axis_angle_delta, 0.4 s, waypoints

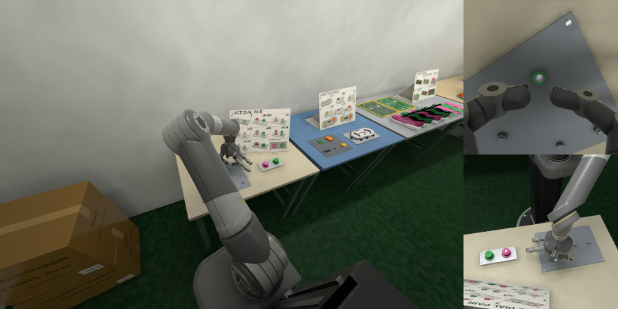R 585 -220 45, 0 0 -100, -70 -72 0, 19, tips 0 -22 158, 30 124 157, 0 20 160, -30 123 159. Camera 11 114 777, 62 -37 -70, -52 -86 0

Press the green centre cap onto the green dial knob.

position: 0.1 0.1 -1.6; rotation: 0.42 -0.89 0.20 0.2; gripper: 1.8; thumb: 0.0 0.0 -0.1; index: 0.0 0.0 -0.1; middle: 0.0 0.0 0.0; ring: 0.0 0.2 -0.2
